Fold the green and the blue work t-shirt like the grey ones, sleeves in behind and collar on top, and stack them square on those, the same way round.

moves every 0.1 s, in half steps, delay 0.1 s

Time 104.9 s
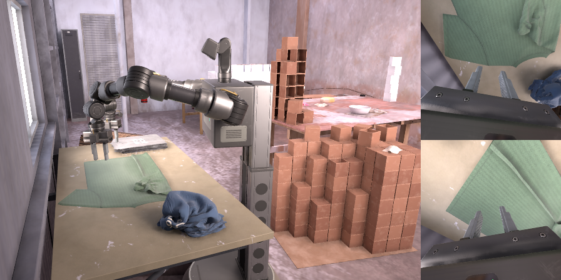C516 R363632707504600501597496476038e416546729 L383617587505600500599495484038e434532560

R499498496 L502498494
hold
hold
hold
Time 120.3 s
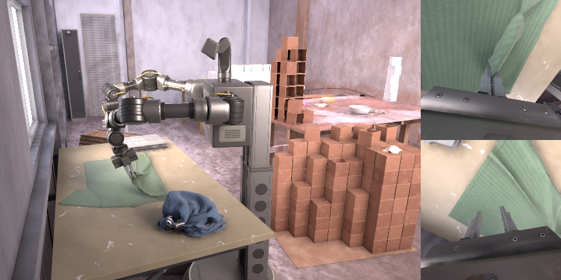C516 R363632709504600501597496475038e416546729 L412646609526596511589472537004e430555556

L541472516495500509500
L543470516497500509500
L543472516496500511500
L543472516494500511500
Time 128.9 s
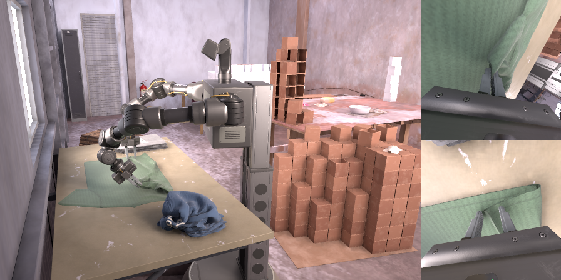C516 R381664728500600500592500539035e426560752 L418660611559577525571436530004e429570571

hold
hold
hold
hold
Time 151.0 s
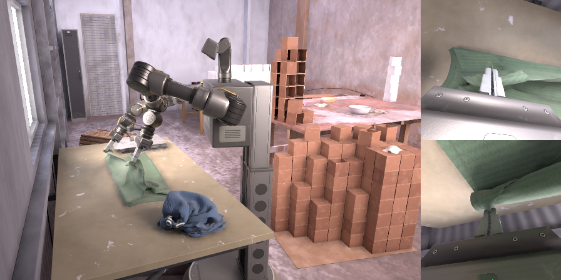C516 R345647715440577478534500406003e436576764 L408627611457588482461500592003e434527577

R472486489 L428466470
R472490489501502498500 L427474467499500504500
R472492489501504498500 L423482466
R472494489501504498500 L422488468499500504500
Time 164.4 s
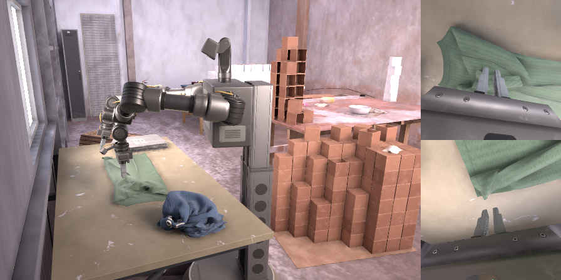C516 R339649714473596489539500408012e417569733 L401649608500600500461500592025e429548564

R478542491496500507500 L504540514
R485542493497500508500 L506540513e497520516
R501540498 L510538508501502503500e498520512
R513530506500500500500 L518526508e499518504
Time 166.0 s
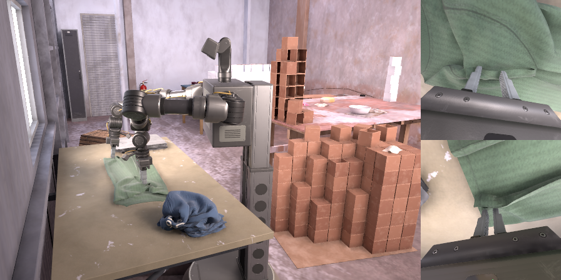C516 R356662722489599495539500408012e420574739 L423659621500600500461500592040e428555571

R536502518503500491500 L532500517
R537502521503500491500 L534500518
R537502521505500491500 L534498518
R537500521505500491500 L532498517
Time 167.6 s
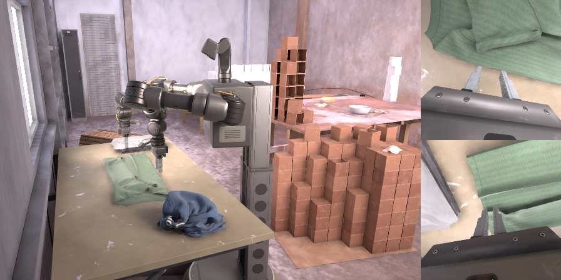C516 R374646729500600500539500408012e426556752 L439645628500600500461500592040e430545576

R503464492e504466501 L499468496
R504464493e503470499 L502470494
R505462491 L500470494
R503472492 L499474496
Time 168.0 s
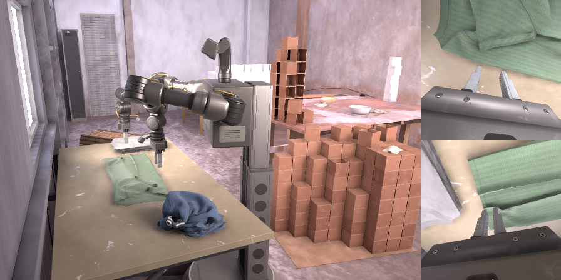C516 R375638727500600500539500408012e427549752 L439638627500600500461500592040e431539574

R501488496
hold
hold
hold
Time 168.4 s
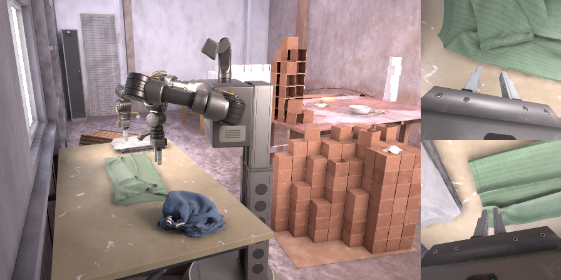C516 R375636727500600500539500408012e427549752 L439636627500600500461500592040e431538573

B500500505
R500498500 B500500518
R499498497 L501500498 B500500537
B500500551
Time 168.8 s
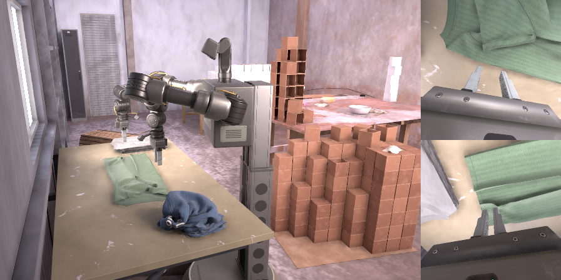C516 R370636719500600500544500410012e420549746 L440636622500600500456500590040e435538568

R499498491 L500500494 B500500558
B500500556
B500500546
B500500530
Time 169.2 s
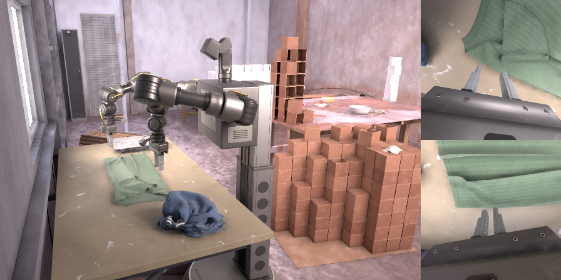C516 R359636689500600500558500419012e404549726 L444636606500600501442500582040e448538553

R500502506 B500500512
R501502509 L499500504
hold
hold
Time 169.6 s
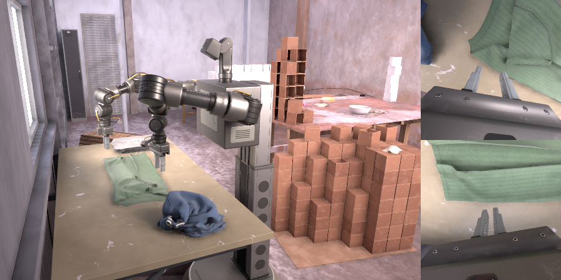C516 R358637687500600500560500420012e402549724 L444636605500600500440500580040e450538551

hold
R504498495500498500503 L499500497
R518498485500486500500e502488501 L489500494500502500500
R534496473500472500504e504478501 L478500489500506500503
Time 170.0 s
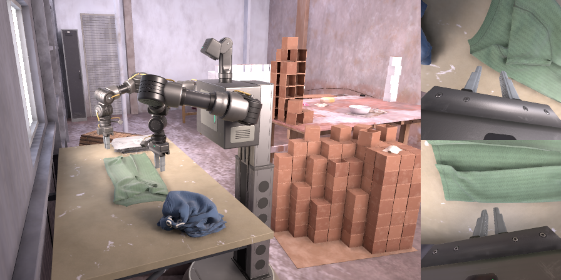C516 R360636686500600500563500422015e403548724 L443636604500600500441500581040e449538551

R543494466500466500500e504480501 L473500485500506500500
R543494466500464500500e503484499 L473498485500506500504
R543494466500464500500 L473498485500506500500
R543496466500466500505 L471500484500506500500
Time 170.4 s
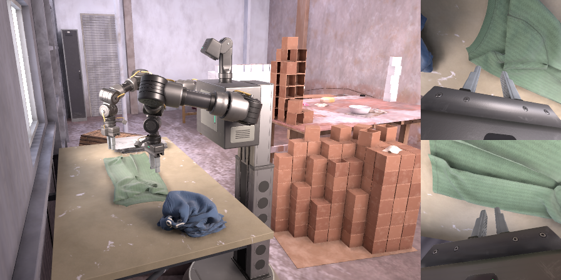C516 R369635678500600500581500442018e403544724 L437636601500600500445500583044e450538549

R543496466500466500500 L471500486499506502500
R541494465500464500503 L471500484499506502503
R541494465501466498500 L473500485500506500500
R543494466501466498503 L473500485500506500500
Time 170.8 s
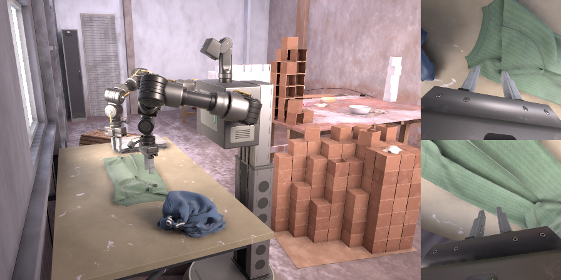C516 R378634671500600501594501465026e403542721 L431636598500600500449500586047e450538547

R543496466498466499500 L473500487500506500500
R543496466498466499500 L473498487500508500503
R543494466500466500500 L473498487500508500500
R543494466500464500505 L473500485499506502500
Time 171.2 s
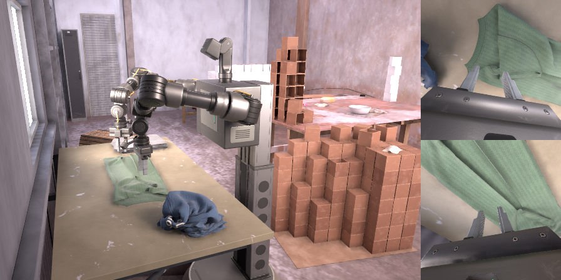C516 R387633664499600500600501491029e402541718 L425636595501600500454500589050e451538547

R543496466500464500500e496486473 L473500485499506502500
R543496466501466498503 L473500485500506500503
R541494465501466498500 L473500487500506500500
R541494465500466500503 L473500487500506500500
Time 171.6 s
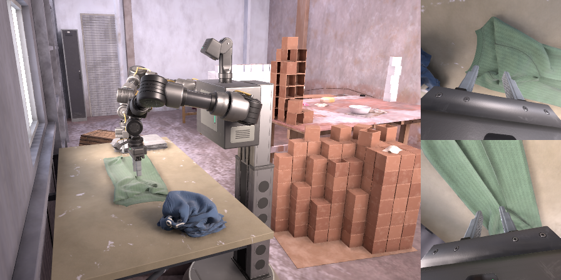C516 R397632656500600500598500518037e401539711 L419636591500600500458500591053e450538547

R543496466498466499500 L473500487500506500500
R543496466498464499500 L473500485500506500500
R539500464500464500500 L478502489
R536504461500464500504 L484504492499500502503
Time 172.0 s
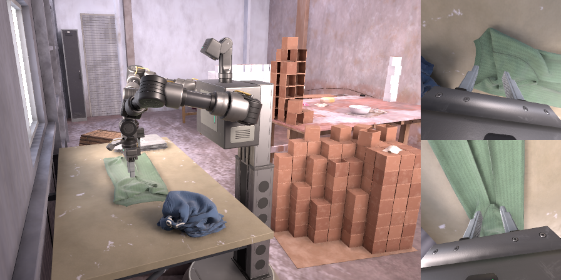C516 R406631648499600500590501543040e400538704 L413637589500600500461500592053e450539548

R537508459500462500500 L485504495
R537508459500462500503e497498446 L487504496500500500500
R537508459500462500500e499494445 L487504496
R535506459500462500500 L487506496
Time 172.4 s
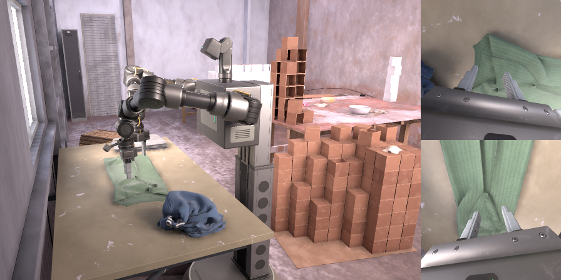C516 R414633640499600500574501567047e399537692 L410638587500600500461500592056e449540549

R537506459501462498500 L487506496
R536506461501462498504 L487504496
R534508461500462500500 L487504496
R537508459500464500500 L485504495500500500503
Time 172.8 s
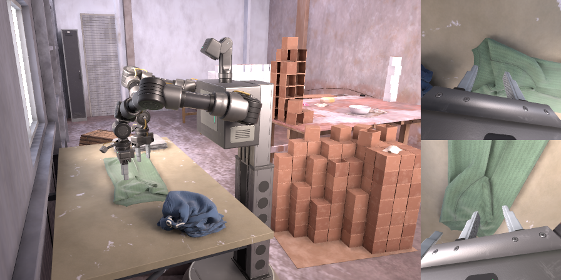C516 R421635631500600500551500586051e400538680 L407639586500600500461500592056e449541550

R537508459498464499500 L485504495
R537506459498462499505 L485504495
R536506461500462500500 L487506496
R536508461500462500500 L487506496
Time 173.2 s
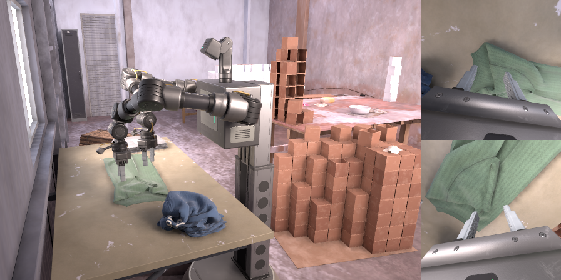C516 R429636622500600500525500597056e402539669 L404640585500600500461500592059e448543552

R537508459500462500500e516500444 L487504496
R535508459500462500504e518496447 L485504495
R534506461500462500500 L485504495
R537508459500462500500 L487506496
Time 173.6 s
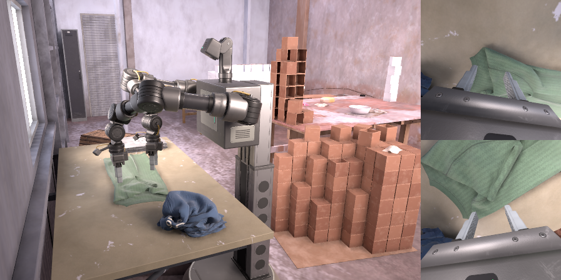C516 R437638613500600500496500600060e406540656 L401641584500600500461500592059e448544553

R535518451498464499500 L492512497
R531530443498466499500 L498520499
R530534440500466500500 L500522500
R530532442500468500500 L500522500
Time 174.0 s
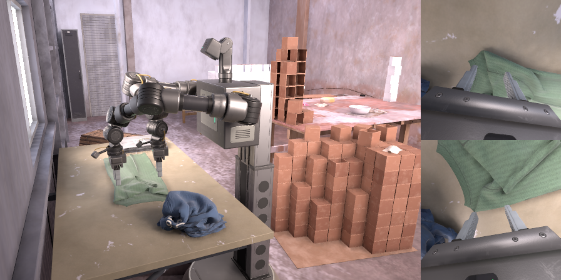C516 R445644602501600500469500595060e412545643 L400645584500600500461500592059e447547554

R518518466499482502500
R506506489
hold
R499498502498500499500 L499500502
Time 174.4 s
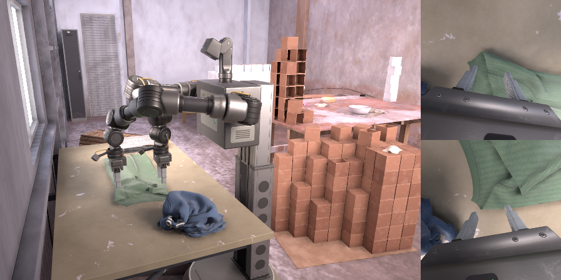C516 R447646597500600500461500592060e414547638 L400646584500600500461500592059e447548554

hold
R500502500500500500496 L501504498500500500497
R503520497 L499520497
R506538496500500500492 L497536497502500501495
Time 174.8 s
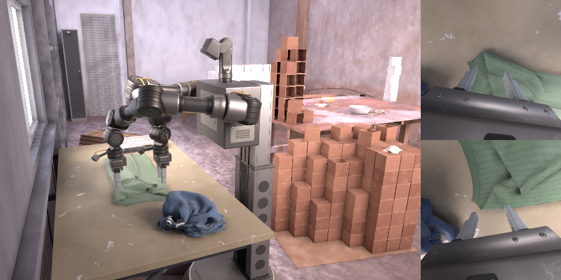C516 R447648597500600500461500592060e414548638 L399648584500600500461500592056e446550555

R506546496 L496546494
R506544496 L494546492
R506542496 L497542497
R503538499e505526491 L500538500499500502500
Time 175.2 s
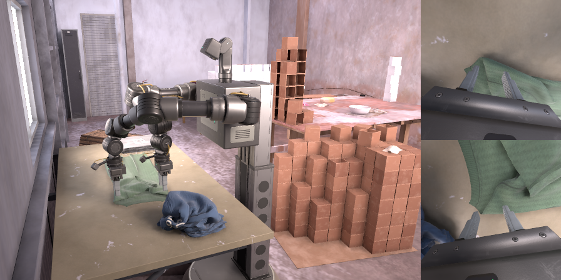C516 R448658596500600500461500592052e415556636 L398658583500600501461499592052e446557555

R500536500e504524493 L502538501
R500534500e504524495 L502536501e499534502
R500522500 L500520500
hold
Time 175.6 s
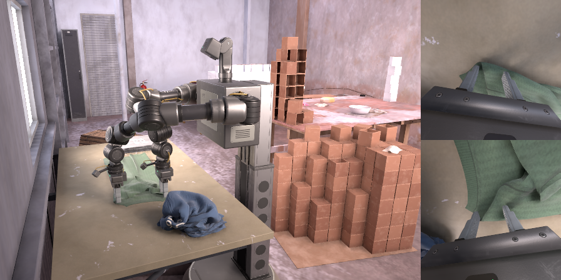C516 R448665596500600500461500592052e416561635 L399665583500600501461499592052e446563556

hold
hold
hold
R500500500
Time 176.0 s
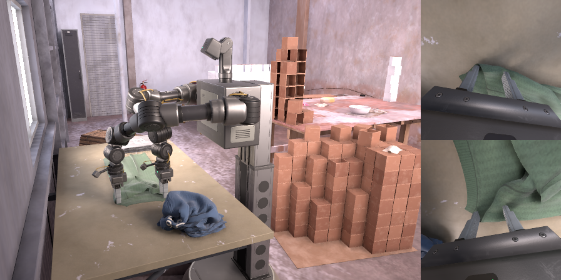C516 R448664596500600500461500592052e416561635 L399665583499600500461499592052e446563556

L500502500
R502504501 L500504500
R502506501 L500506500
R500506500 L500508500
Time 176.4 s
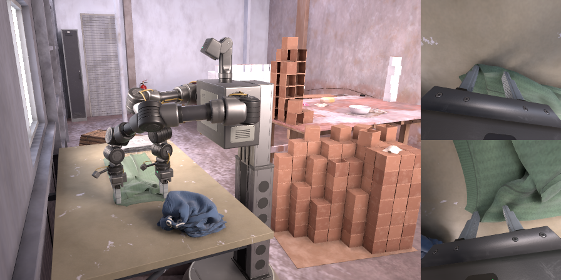C516 R449665596500600500461500592052e416561635 L399665583499600500461499592052e446564556

R500506500 L500508500
hold
hold
hold
hold
